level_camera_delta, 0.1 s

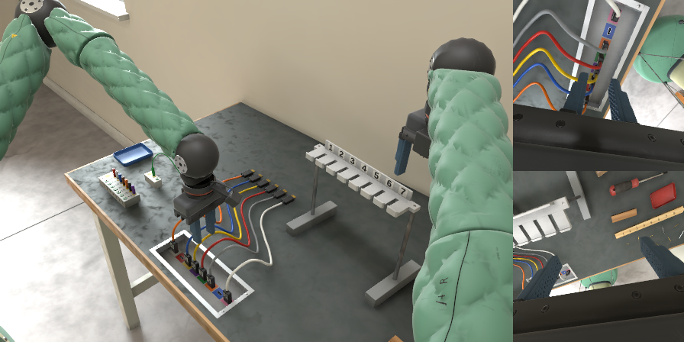R 292 453 590, 0 100 0, 53 0 -85, 110. L -120 681 711, -1 100 0, -67 0 -74, 30. Camera 818, 0 58 81, 100 0 0

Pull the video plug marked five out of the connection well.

R500500500500500500500 L508512490500509499500
